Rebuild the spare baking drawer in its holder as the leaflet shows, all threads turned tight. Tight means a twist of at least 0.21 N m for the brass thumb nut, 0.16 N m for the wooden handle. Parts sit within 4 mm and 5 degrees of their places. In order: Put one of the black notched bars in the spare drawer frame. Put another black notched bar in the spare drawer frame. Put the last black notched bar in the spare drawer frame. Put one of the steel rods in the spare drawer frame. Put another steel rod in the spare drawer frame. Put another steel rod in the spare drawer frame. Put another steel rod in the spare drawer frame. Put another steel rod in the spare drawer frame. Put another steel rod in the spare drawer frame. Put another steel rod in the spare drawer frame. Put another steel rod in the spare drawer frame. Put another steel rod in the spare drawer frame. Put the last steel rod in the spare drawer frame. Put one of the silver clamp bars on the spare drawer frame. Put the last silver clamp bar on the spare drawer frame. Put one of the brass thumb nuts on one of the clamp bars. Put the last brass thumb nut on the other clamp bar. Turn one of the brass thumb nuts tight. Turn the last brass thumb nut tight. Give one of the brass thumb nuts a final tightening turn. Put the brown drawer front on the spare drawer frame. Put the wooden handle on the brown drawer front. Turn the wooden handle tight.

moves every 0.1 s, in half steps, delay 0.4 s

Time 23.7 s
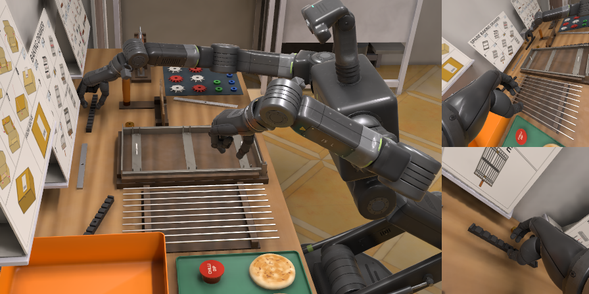C533 R412736670480598498402480493024t515527624i524566625m506566625r490540566l479539559e516707705 L518678523499598519582512444024t515473624i524434625m506434625r490460566l479461559e605668495

R502514503
hold
hold
Rt500498500
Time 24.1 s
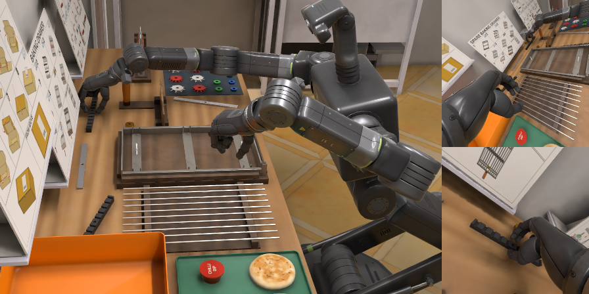C533 R412741670480598498402480493024t515527624i524566625m506566625r490540566l479539559e516709706 L518678523499598519582511444024t515473624i524434625m506434625r490460566l479461559e605668495

hold
Rt500501500i500498500m500497500
Rt500503501i500496500m500495500
Ri500495500m500495500
Rt500504500i500495500m500495500
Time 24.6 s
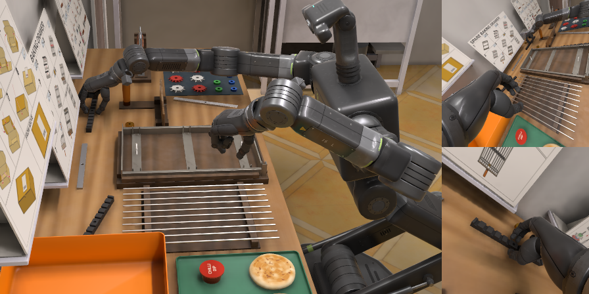C533 R412741670480598498402480493023t515528624i524566625m506566625r490540566l479539559e516710706 L518678523499598519582512444024t515473624i524434625m506434625r490460566l479461559e605668495

Rt500505500i500495500m500499500
Rt500506500i500495500
Rt500502499i500499499m500498499
Rt501506498i499498499m500496499r500500499l500500499
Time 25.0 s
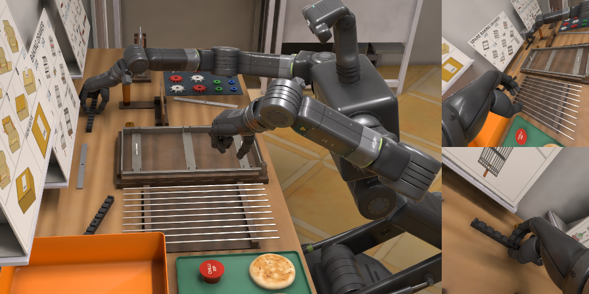C533 R412741670480598498402480492017t515530625i524562625m506562626r490540566l479539559e516710706 L518678523499598519582512444024t515473624i524434625m506434625r490460566l479461559e605668495

Rt501510497i499495498m500494498r500500497l500500497
Rt501512496
Ri499494499m500494498r500500497
R502494503r500500497l501501498
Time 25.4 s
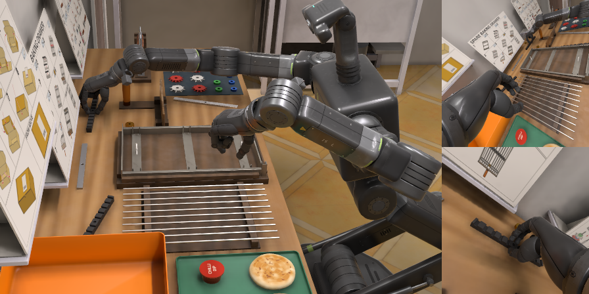C533 R412741670480598498402480493014t515532625i524560626m506561626r490540566l479539559e516710706 L518678523499598519582512444024t515473624i524434625m506434625r490460566l479461559e605668495

R502480503t501511497i499494498l501501498
R501462502r500500497l501501498
R503444500r500501497l500500498
R506424498e497460492
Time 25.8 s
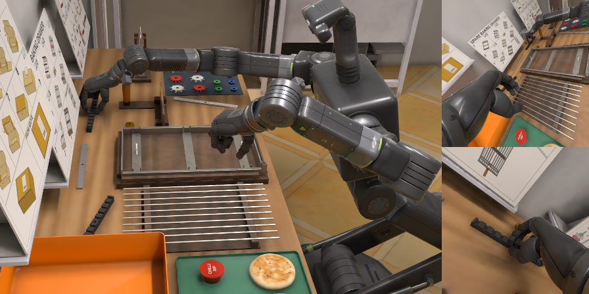C533 R412741670480598498402480492012t515533624i524560626m506560626r490540563l479539557e516710706 L518678523499598519582511444024t515473624i524434625m506434625r490460566l479461559e605668495

R511416491r500501497l500500498e497454490
R522426470e494462489
R538450445500498497500
R551474425t502512497r500501499l500501499
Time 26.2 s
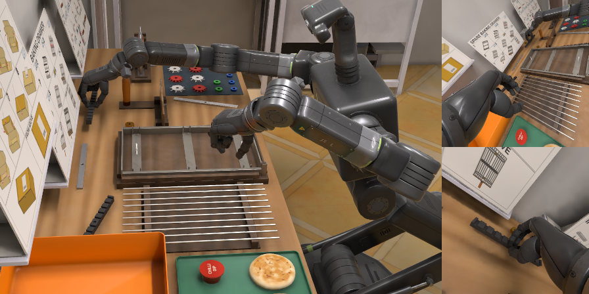C533 R412733670480598498402480493012t515532624i524559625m506559626r490540559l479540554e516707705 L518678523499598519582512444024t515473624i524434625m506434625r490460566l479461559e605668495

R558488415499498496500
R562496411501498494500
R562498411501498494500r499501499l500501499e493496478
R562498411501498494500e494492472
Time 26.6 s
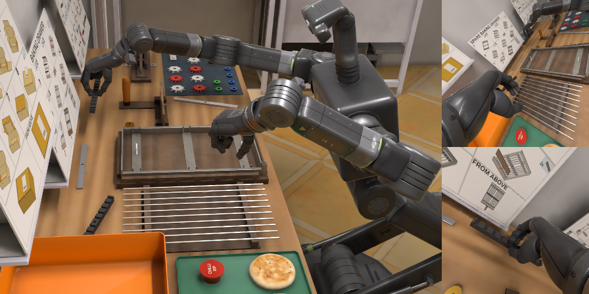C533 R418721662481598498402481492012t515532624i524559625m506559626r490541557l479540552e516700705 L518678523499598519582511444024t515473624i524434625m506434625r490460566l479461559e605668495

R561496409501498494500e494494466
R561494412499498496500e491494459
R561498412499498496500e490496455
R561498412501498494500e491494449
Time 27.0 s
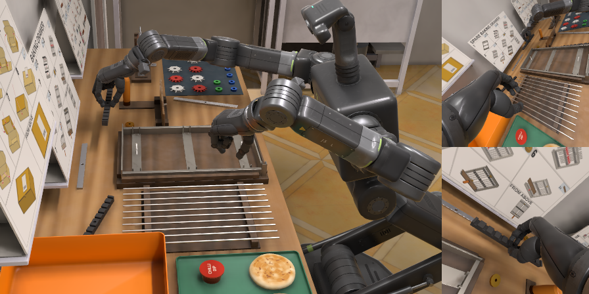C533 R430720643484599499402484491012t515532624i524559625m506559626r490542556l478542551e515700702 L518678523499598519582511444024t515473624i524434625m506434625r490460566l479461559e605668495

R561498412501496494500e493494445
R554500423e495496448
R543506438500498497500e497500457
R529522462e496510472
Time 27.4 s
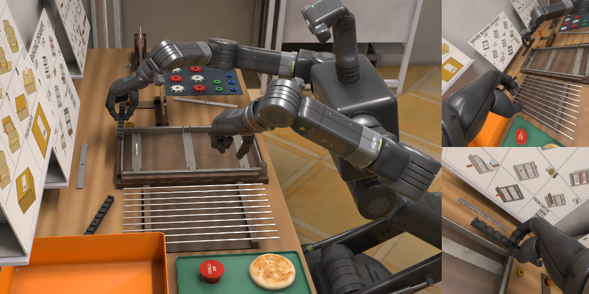C533 R443720624487599499401487490012t515532624i524559625m506559626r490542556l478542551e513698695 L518678523499598519582511444024t515473624i524434625m506434625r490460566l479461559e605668495

R515530483e499516488
R505522496499500498500
hold
hold
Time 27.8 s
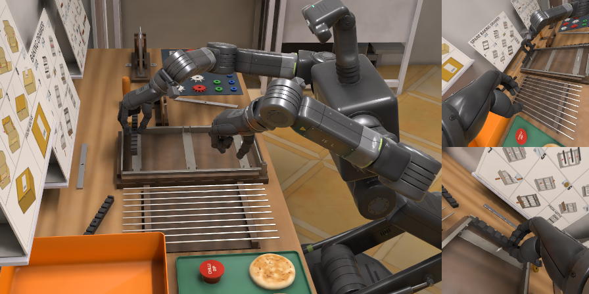C533 R454721609490599499401490488012t515532624i524559625m506559626r490542556l478542551e512697685 L518678523499598519582511444024t515473624i524434625m506434625r490460566l479461559e605668495

hold
hold
hold
hold
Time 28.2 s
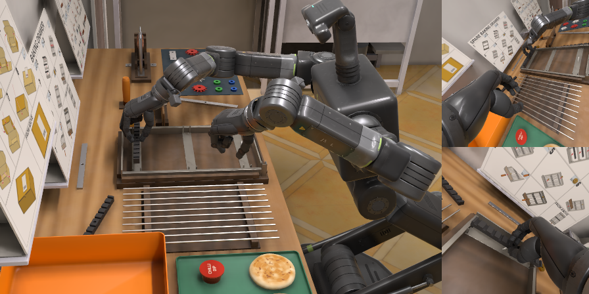C533 R455726608490600499401490488012t515532624i524559625m506559626r490542556l478542551e512700683 L518678523499598519582511444024t515473624i524434625m506434625r490460566l479461559e605668495

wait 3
R502496503
Rt500512496i499496498r500501500
hold
hold
R501496502
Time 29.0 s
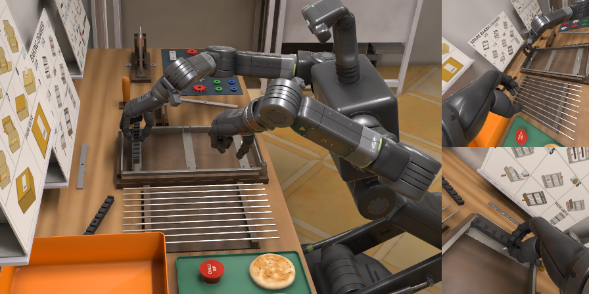C533 R455725608491600499401490488012t515532624i524559625m506559626r490542556l478542551e512700683 L518678523499598519582511444024t515473624i524434625m506434625r490460566l479461559e605668495

R500496500501498502500
R500498500501498504500
R502498499502498506500
hold
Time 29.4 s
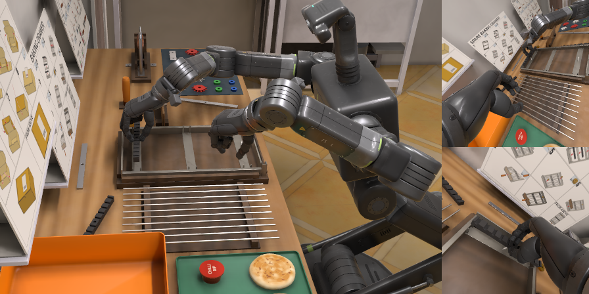C533 R455725608491600499401490488012t515533624i523560625m506559626r490543556l478542551e512700683 L518678523499598519582511444024t515473624i524434625m506434625r490460566l479461559e605668495

hold
R501500502
R501504502
R501508502
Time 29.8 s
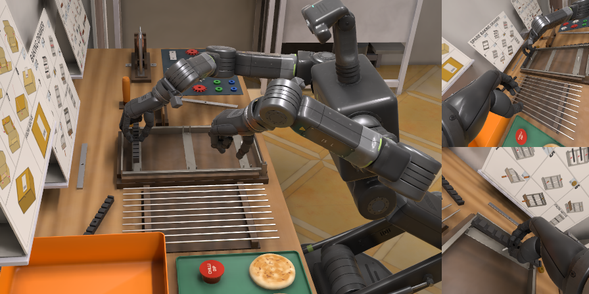C533 R454726607488599500402488486012t515533624i523560625m506559626r490543556l478542551e512700683 L518678523499598519582511444024t515473624i524434625m506434625r490460566l479461559e605668495

R502508503
R502510503
R502510503
R501508502
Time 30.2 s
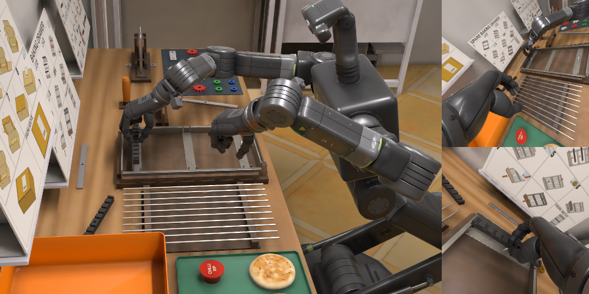C533 R454726607488599500402488486012t515533624i523560625m506559626r490543556l478542551e512700683 L518678523499598519582512444024t515473624i524434625m506434625r490460566l479461559e605668495

R501506502
R501508502
R501510502
R502508503
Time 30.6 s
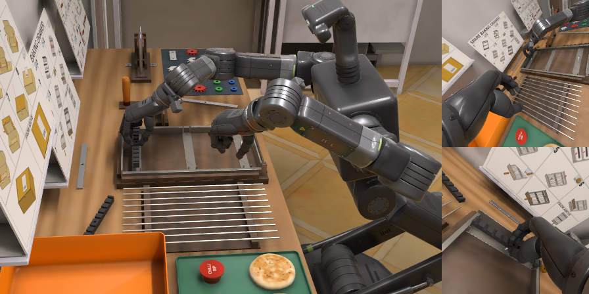C533 R454729607488599500402488486012t515533624i523560625m506559626r490543556l478542551e512702684 L518678523499598519582511444024t515473624i524434625m506434625r490460566l479461559e605668495

R502508503
R501508502i500496499m499494497
R503510500
R503508500
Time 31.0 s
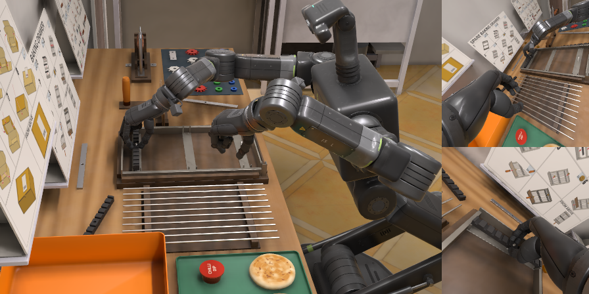C533 R454731607488599500402488486012t515533624i523560625m506559626r490543556l478542551e512703684 L518678523499598519582512444024t515473624i524434625m506434625r490460566l479461559e605668495

R501508502
R502506503
R502502503
hold
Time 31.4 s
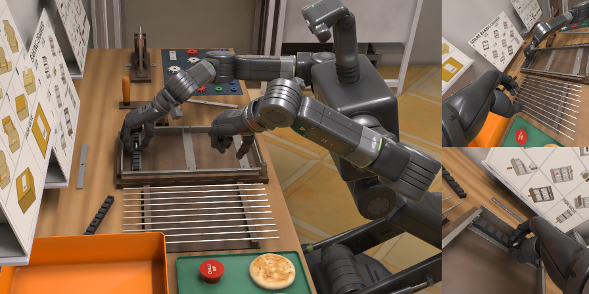C533 R454734607488599500402488486012t515533624i524560625m506559625r490543556l478542551e512705684 L518678523499598519582511444024t515473624i524434625m506434625r490460566l479461559e605668495

hold
hold
L503498500500498500500
L506498495500496500500
L509500488502494499500
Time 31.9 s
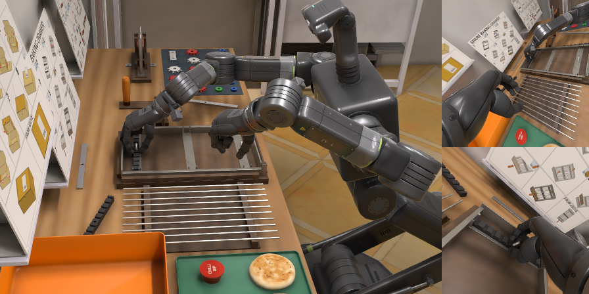C533 R454735607488599500402488486012t515533624i524560625m506559625r490543556l478542551e512706684 L518678523499598519582512444024t515473624i524434625m506434625r490460566l479461559e605668495

L511502484503494500500e513506497
L512504480501492502500e518508496
L516504475500488500500e519512495
L518508471502486499500e519518492
L518512468503486498500e522520493
